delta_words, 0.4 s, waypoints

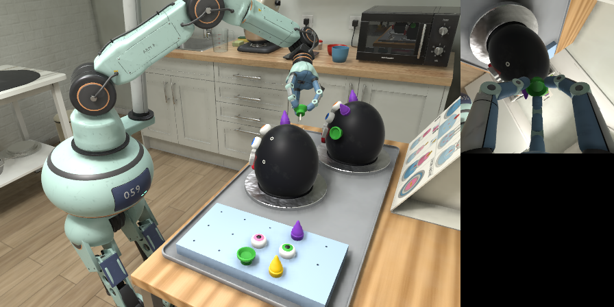R 187 356 937, -14 55 -82, 22 -80 -57, 28, tips 0 -22 145, 19 10 146, -20 11 146. Base. Camera 561, -2 47 88, 100 4 0

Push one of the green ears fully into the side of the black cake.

R left 23 down 57 away 51 tipnear 14 ccw 2 tipleft 3 close 14t500527485i465483475m535480474
